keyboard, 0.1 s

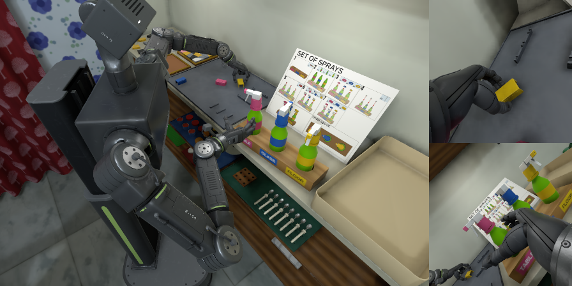R 66 586 698, 18 0 98, 98 0 -18, 81, tips 13 -11 103, 18 89 104, 3 89 105, -10 90 102, -23 85 87. L 109 722 1177, 1 100 0, -100 1 -8, 36, tips 13 -15 104, 20 -64 105, 6 -64 105, -8 -34 55, -18 -33 49. Base. Camera 1569, -3 71 70, 100 4 0

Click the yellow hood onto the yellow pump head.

L> x7 index 0 2 0 middle 0 1 0
